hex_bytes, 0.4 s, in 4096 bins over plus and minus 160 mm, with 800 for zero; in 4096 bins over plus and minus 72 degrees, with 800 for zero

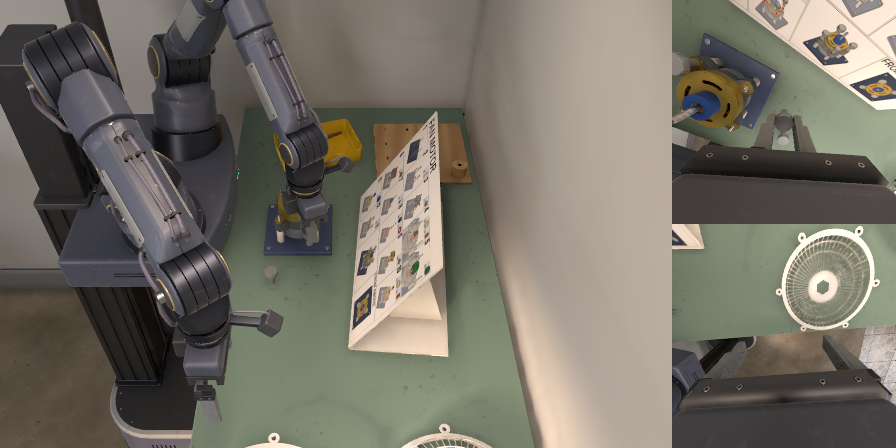R -171 830 485, 0 100 0, 0 0 -100, 110. L -59 971 899, 0 100 0, 38 0 -92, 24. Base. Camera 1086, 0 73 69, 100 0 0

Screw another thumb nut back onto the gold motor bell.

80080080080080080000075D5F76FF8027F9292FF2800800800
